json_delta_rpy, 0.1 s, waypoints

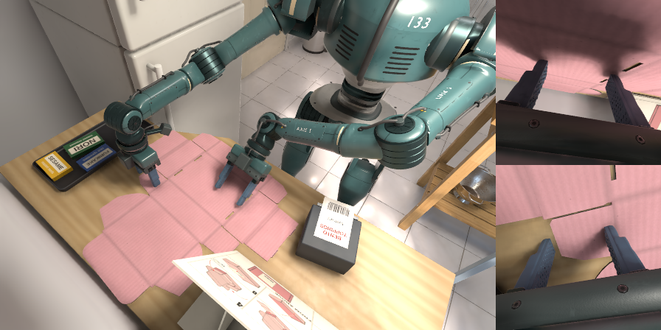R 555 -381 14, -1 4 -100, 14 99 4, 60. L 472 -160 18, 74 -11 -67, 14 99 0, 70. Base. Camera 809 75 647, -55 -31 -78, -55 84 6

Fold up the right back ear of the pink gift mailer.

{"right": {"position": {"x": 7.2, "y": 7.1, "z": -3.7}, "rotation": {"roll": 0.2, "pitch": 0.1, "yaw": 0.0}}, "left": {"position": {"x": -0.3, "y": 1.0, "z": -17.8}, "rotation": {"roll": 0.3, "pitch": 1.9, "yaw": 0.0}}, "base": {"forward": -0.4, "left": 0.1, "turn_left": 0.0}}
